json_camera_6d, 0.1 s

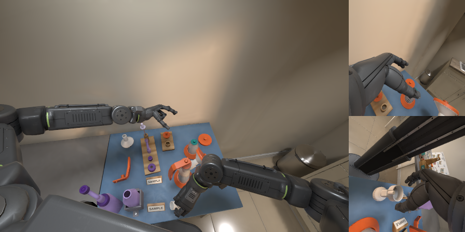R 31 323 524, -30 50 81, -46 67 -58, 59, tips 13 4 105, 20 75 105, 6 75 105, -8 34 55, -18 33 50. L -15 14 581, 82 54 20, -32 71 -62, 74, tips 13 4 105, 20 -82 107, 5 -83 105, -9 -33 56, -18 -33 50. Base. Camera 726, 0 -65 -76
{"right": {"position": [0.031, 0.323, 0.524], "rotation": [0.835, 0.550, -0.023, -0.459, 0.672, -0.581], "gripper": 0.059, "thumb": [0.013, 0.004, 0.105], "index": [0.020, 0.075, 0.105], "middle": [0.006, 0.075, 0.105], "ring": [-0.008, 0.034, 0.055], "little": [-0.018, 0.033, 0.050]}, "left": {"position": [-0.015, 0.014, 0.581], "rotation": [0.476, -0.443, -0.760, -0.324, 0.715, -0.620], "gripper": 0.074, "thumb": [0.013, 0.004, 0.105], "index": [0.020, -0.082, 0.107], "middle": [0.005, -0.083, 0.105], "ring": [-0.009, -0.033, 0.056], "little": [-0.018, -0.033, 0.050]}, "base": [0.000, 0.000, 0.000]}

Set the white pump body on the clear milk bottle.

{"right": {"position": [0.031, 0.340, 0.542], "rotation": [0.835, 0.550, -0.022, -0.459, 0.673, -0.580], "gripper": 0.053, "thumb": [0.013, 0.007, 0.105], "index": [0.020, 0.072, 0.105], "middle": [0.006, 0.072, 0.105], "ring": [-0.008, 0.033, 0.055], "little": [-0.018, 0.033, 0.050]}, "left": {"position": [-0.015, 0.014, 0.581], "rotation": [0.476, -0.443, -0.760, -0.324, 0.715, -0.620], "gripper": 0.073, "thumb": [0.013, 0.004, 0.105], "index": [0.020, -0.083, 0.106], "middle": [0.005, -0.083, 0.105], "ring": [-0.009, -0.034, 0.055], "little": [-0.018, -0.033, 0.050]}, "base": [0.000, 0.000, 0.000]}
